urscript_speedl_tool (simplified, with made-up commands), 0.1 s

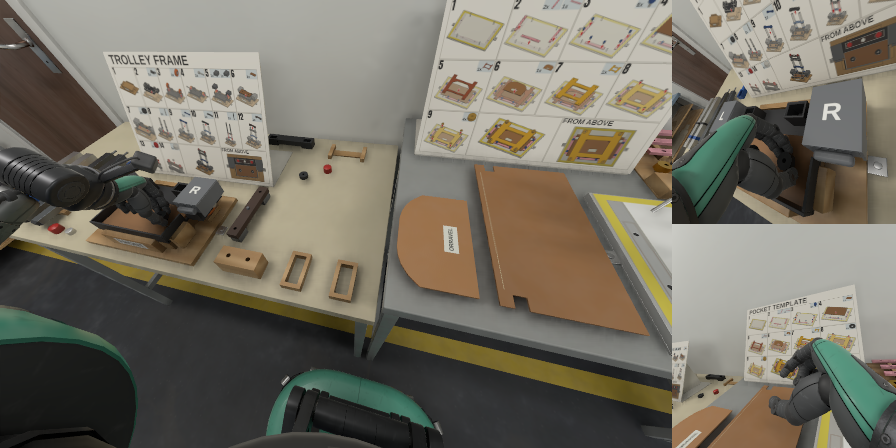R 404 202 197, -75 48 45, 24 -44 86, 17, tips 15 24 124, 15 69 126, 7 43 74, -10 40 66, -21 39 60. L -411 364 315, 0 100 -1, 43 -1 -90, 19, tips 16 -30 124, 24 -64 125, 6 -64 125, -10 -40 65, -21 -39 58. Base. Head 14 40. Camera 1190, -5 80 60, 100 6 0

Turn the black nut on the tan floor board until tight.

right: speedl(in_tool([0.000, 0.000, 0.000, 0.00, 0.00, 0.00]), a=5)
right: rq_move(210)
right: set_thumb([0.000, 0.000, 0.000])
right: set_index([0.000, 0.000, 0.000])
right: set_middle([0.000, 0.000, 0.000])
right: set_ring([0.000, 0.000, 0.000])
right: set_little([0.000, 0.000, 0.000])
left: speedl(in_tool([-0.003, 0.002, -0.003, 0.01, -0.04, 2.02]), a=5)
left: rq_move(247)
left: set_thumb([-0.004, 0.017, 0.007])
left: set_index([0.000, 0.000, 0.000])
left: set_middle([0.000, 0.000, 0.000])
left: set_ring([0.000, 0.000, -0.016])
left: set_little([0.009, 0.000, -0.015])
set_base([0.000, 0.000, 0.00])
set_head([0.00, 0.00])
